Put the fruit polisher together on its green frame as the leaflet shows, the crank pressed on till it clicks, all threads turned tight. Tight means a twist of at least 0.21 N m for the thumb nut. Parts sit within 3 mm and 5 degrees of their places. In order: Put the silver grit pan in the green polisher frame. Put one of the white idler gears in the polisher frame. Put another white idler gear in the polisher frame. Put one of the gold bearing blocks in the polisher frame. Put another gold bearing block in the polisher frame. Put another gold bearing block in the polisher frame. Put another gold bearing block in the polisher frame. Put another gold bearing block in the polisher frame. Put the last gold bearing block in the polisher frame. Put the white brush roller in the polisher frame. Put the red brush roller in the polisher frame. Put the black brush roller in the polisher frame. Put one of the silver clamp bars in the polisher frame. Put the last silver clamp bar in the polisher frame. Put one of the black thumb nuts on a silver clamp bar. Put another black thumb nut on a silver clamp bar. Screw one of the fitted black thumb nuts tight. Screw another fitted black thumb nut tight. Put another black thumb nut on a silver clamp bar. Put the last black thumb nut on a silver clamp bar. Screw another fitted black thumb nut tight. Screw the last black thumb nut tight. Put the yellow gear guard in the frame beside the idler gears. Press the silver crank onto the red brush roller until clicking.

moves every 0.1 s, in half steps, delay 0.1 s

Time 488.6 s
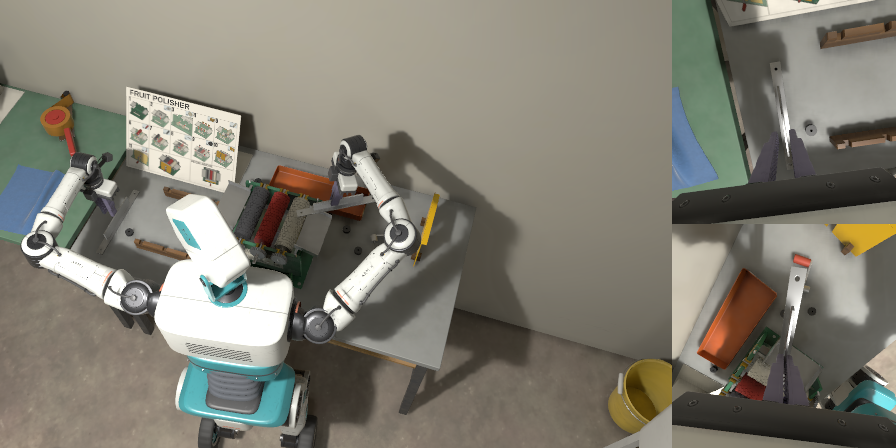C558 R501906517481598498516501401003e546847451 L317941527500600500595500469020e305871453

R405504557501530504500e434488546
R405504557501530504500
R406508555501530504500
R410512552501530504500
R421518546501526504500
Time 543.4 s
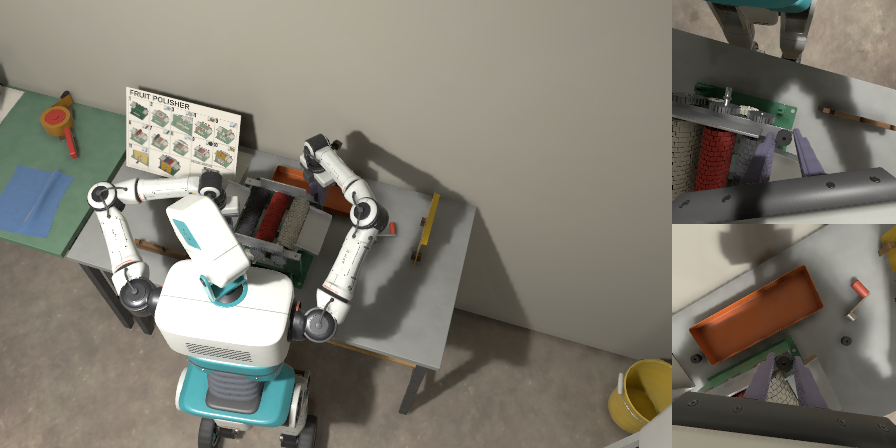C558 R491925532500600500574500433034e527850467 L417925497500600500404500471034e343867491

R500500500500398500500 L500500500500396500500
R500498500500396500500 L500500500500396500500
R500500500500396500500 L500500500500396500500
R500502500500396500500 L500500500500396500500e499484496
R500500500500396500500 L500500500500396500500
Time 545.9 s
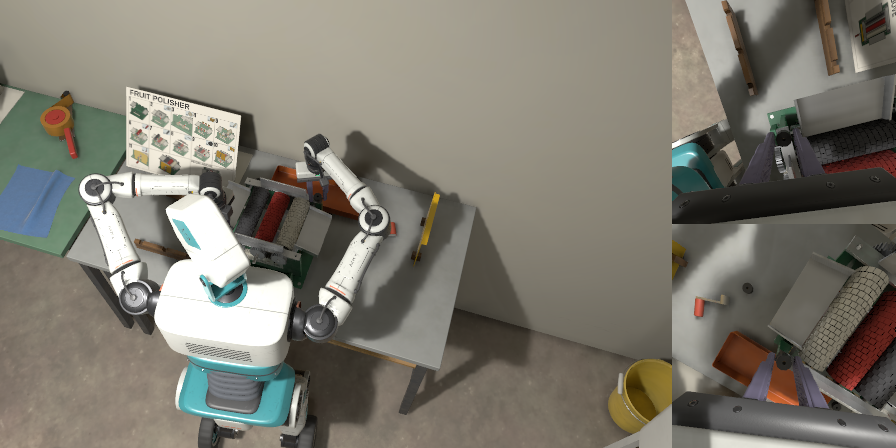C558 R491925532500600500401500488032e531861469 L417925497500600500540500591034e343850486

hold
hold
hold
hold
hold
R500500500500524500500 L500500500500522500500
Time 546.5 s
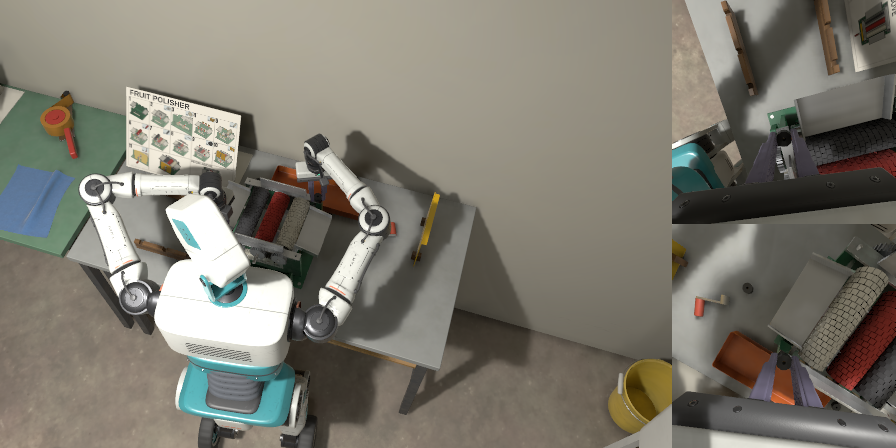C558 R491925532500600500401500488025e531861469 L417925497500600500541500591025e343850486

R500500500500566500500 L500500500500564500500
R500500500500594500500 L500500500500594500500e501510504
R500500500500602500500 L500500500500602500500
R500500500500604500500e496486497 L500500500500604500500
R500500500500604500500 L500500500500604500500
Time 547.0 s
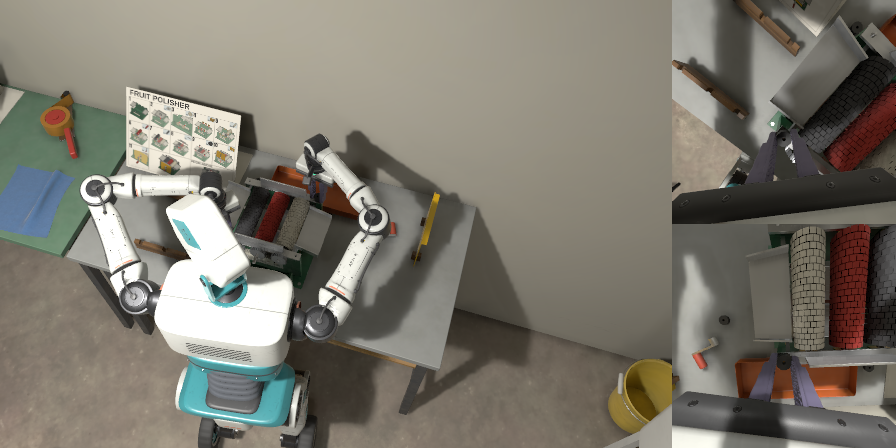C558 R491925532500600500423500564025e531859469 L417925497500600500594500534025e343854487

R500500500500604500500 L500500500500604500500
R500500500500604500500 L500500500500604500500
R500500500500604500500 L500500500500604500500e499512504
R500500500500604498500 L500500500500604498500
R500500500500602498500 L500498500500602498500
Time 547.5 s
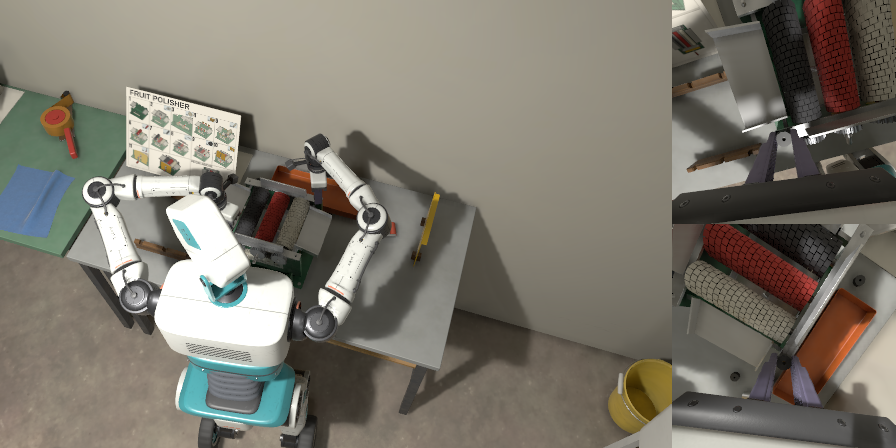C558 R491925532500600500511500599025e530857468 L417925497500600500580500440025e343858489

R500500500500602498500e494484497 L500498500500602500500
R500500500500604498500 L500498500500604500500
R500500500500604498500 L500498500498604498500e498510502
R500500500500604498500 L500498500498604500500
R500500500500604498500 L500498500498604500500
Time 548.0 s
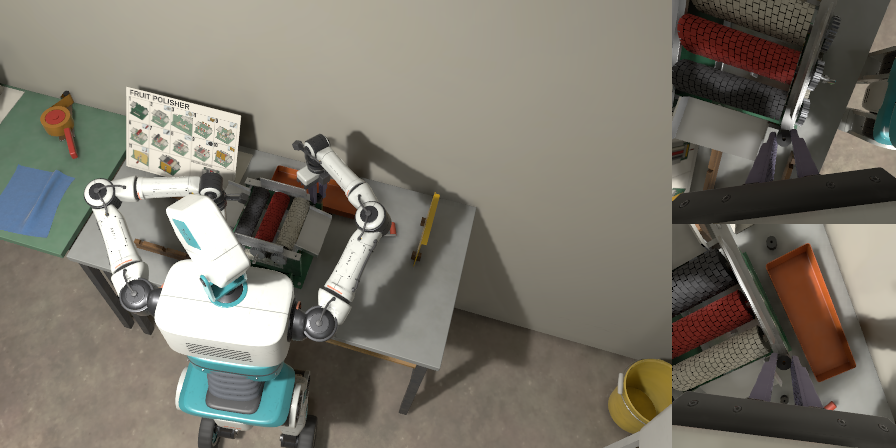C558 R491925532500600500584500555025e530855468 L417925497500600500505500400025e343861490

R500500500500604498500 L500498500498604500500
R500500500500604498500 L500498500498604500500
R500500502500604498500e488482498 L500498500498602500500e500508502
R500500502500604498500 L500498500498602500500
R500500500500604498500 L500498500498604500500
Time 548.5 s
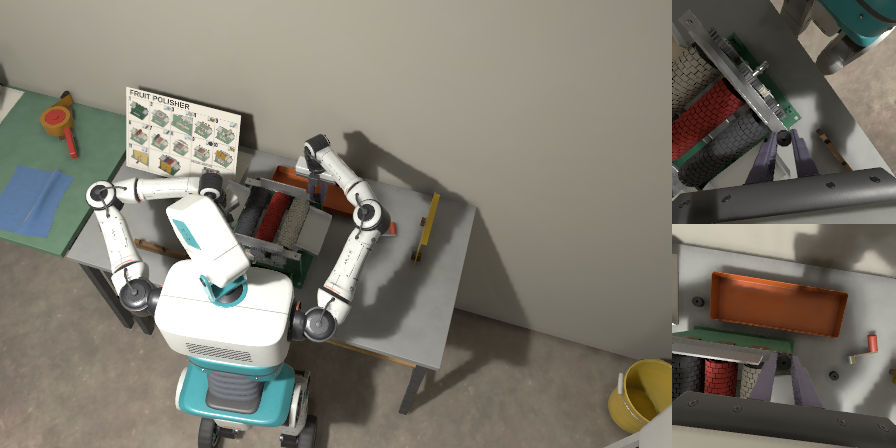C558 R491925532500600500588500452025e528850467 L417925497500600500415500448025e343866491

R502500500500604498500 L500498500498604500500
R502500500500602498500 L500498500498604500500
R502500500500602498500e486482498 L500498500498604500500e502506502
R502500500500604498500 L500498500500604500500
R500500500500604500500 L500498500500604500500
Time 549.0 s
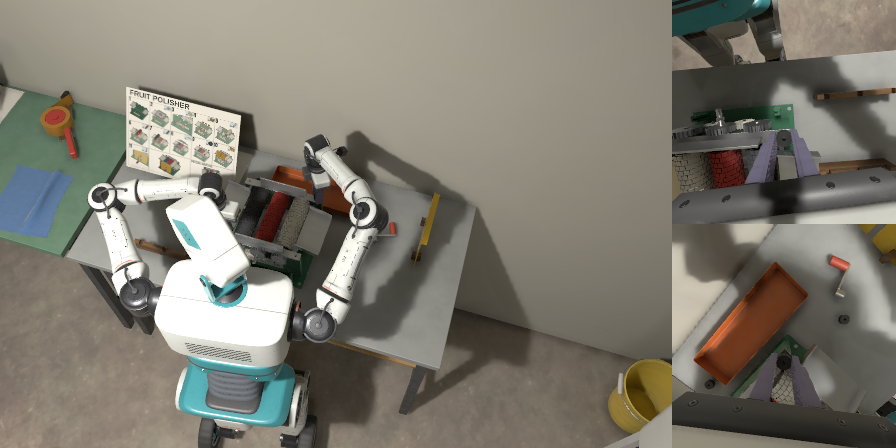C558 R491925532500600500509500400025e526846466 L417925497500600500409500543025e343869491

R502500500500604500500 L500498500500604500500
R502500500498604500500 L500498500500604500500
R502500500498580500500 L500498500500580500500e502500500
R502500500500538500500 L500498500500538500500
hold
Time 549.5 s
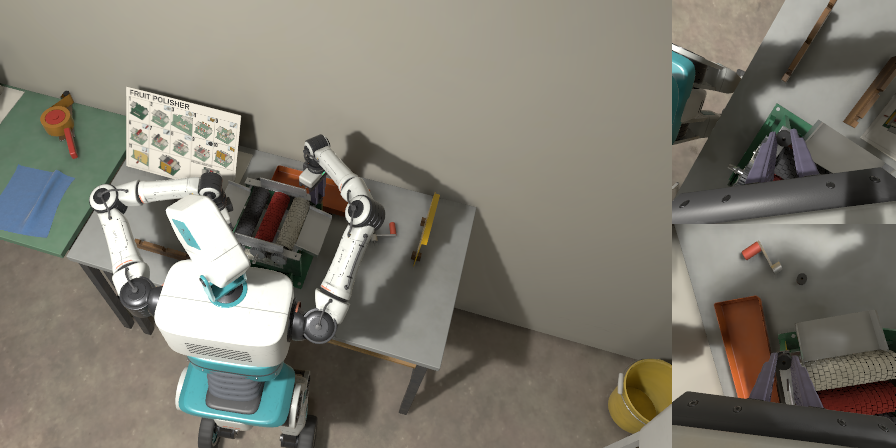C558 R491925532500600500439500421025e523844465 L417925497500600500462500593025e343871492

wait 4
L502496500
hold
hold
R500498500498500500510 L500496500500500500510
R500498500498500500509 L500496500500500500509
R500498500500500500500
hold
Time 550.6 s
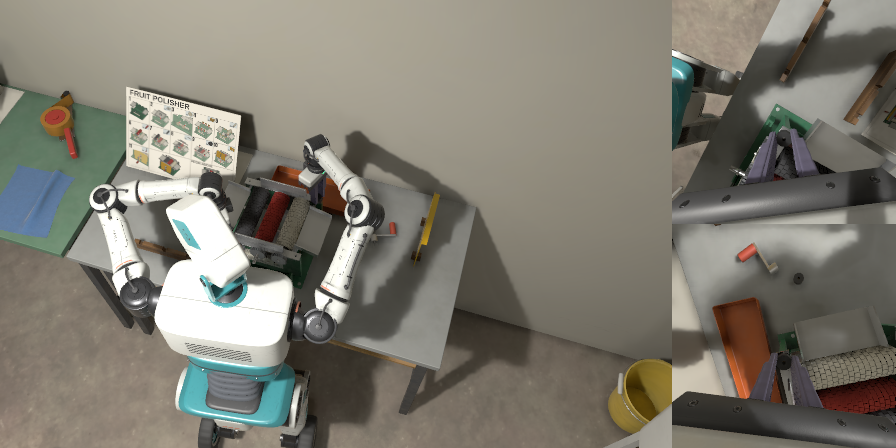C558 R491925532500600500438500422025e523844466 L417925497500600500464500593027e343871492

L500498500
hold
R500502500500476500500 L500502500500476502500
R500502500500434500500 L500502500500436502500
R500500500500406500500e508510503 L500500500500408500500
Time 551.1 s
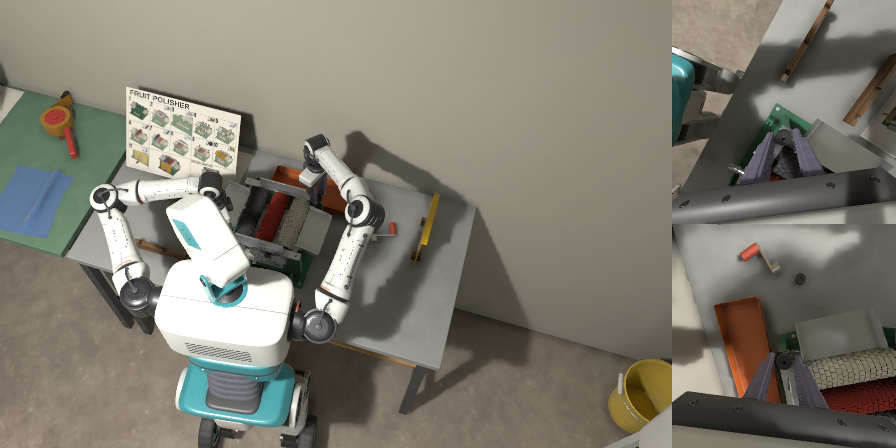C558 R491925532500600500444500417034e523844466 L417925497500600500457500590034e343870492

R500500500500398500500 L500500498500398500500
R500500500500396500500 L500500498500396500500
R500500500500396500500 L500500500500396500500
R500500500500398500500 L500500500500396500500e496488497
R500500500500398500500 L500500500500396500500
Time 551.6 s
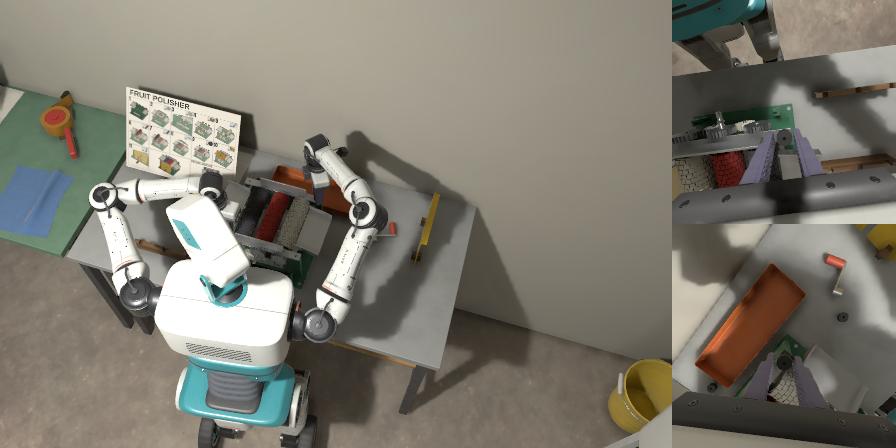C558 R491925532500600500534500406034e526848466 L417925497500600500402500519034e343868491

R500500500500396500500 L500500500500396500500
R500502500500396500500 L500500500500396500500e497486495
R500500500500396500500 L500500502500396500500
R500500500500396500500e504508501 L500498500500398500500
R500500500500396500500 L500498500500398500500
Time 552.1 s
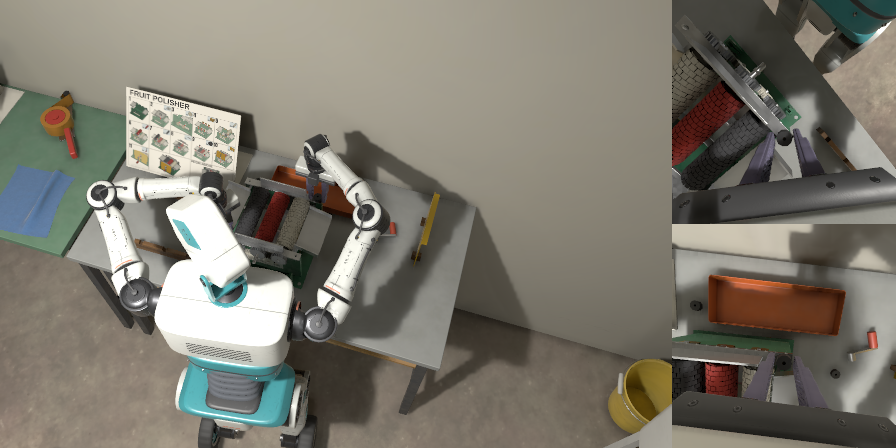C558 R491925532500600500599500485034e528852467 L417925497500600500437500422034e343864490

R500500500500396500500 L500500500500396500500
R500500500500398500500 L500502500500396500500e497484495
R500500500498398500500 L500500500500396500500
R500500500498396500500 L500500500500396500500
R498500500500396502500 L500500500502396500500
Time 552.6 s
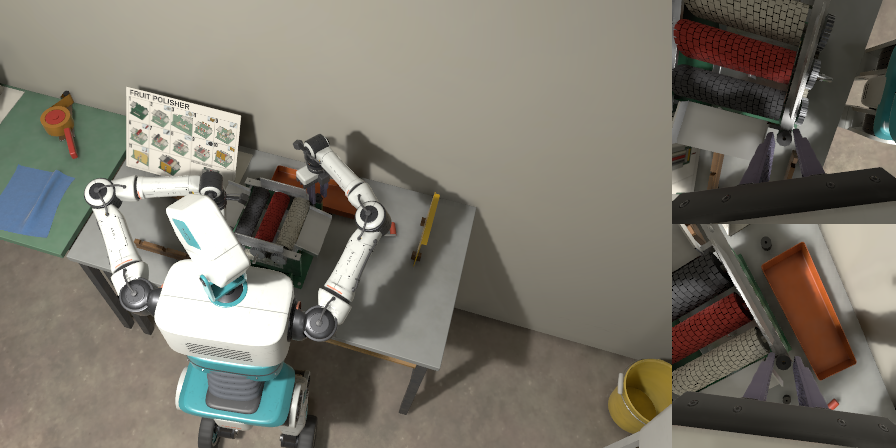C558 R491925532500600500568500574034e529856468 L417925497500600499530499405034e343860490

R500500500500396500500 L500500500500398500500e499482494
R502500500500396500500 L500500500500398500500
R500500500500398500500 L500498500500396500500
R500500500500398500500e502504500 L500500500500396500500
R500500500500396500500 L500500500500396500500
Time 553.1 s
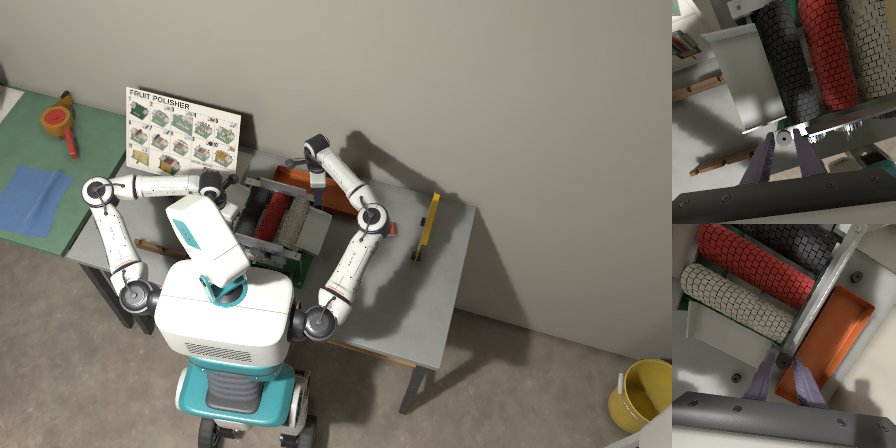C558 R491925532500600500486500599034e531858468 L417925497500600500593500462034e342857488

R500500500498396500500 L500500500500396500500
R500500500498396500500 L500500500500420502500e503480494
R498500500500396500500 L500500500500462502500
R500500500500396500500
R500500500500396500500
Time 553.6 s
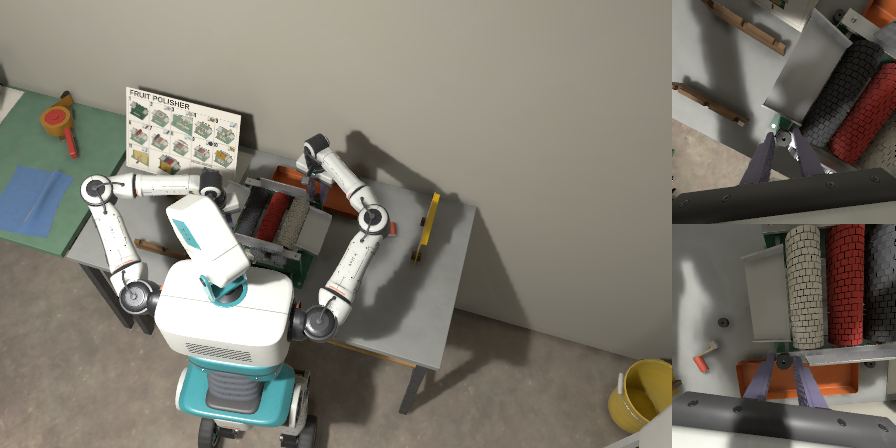C558 R491925532500600500406500534034e531861469 L417925497500600500593500537034e343853487

R500502500500420500500e500500500
R500500500500462500500
hold
hold
R500500500500502500466 L500500500500500500466
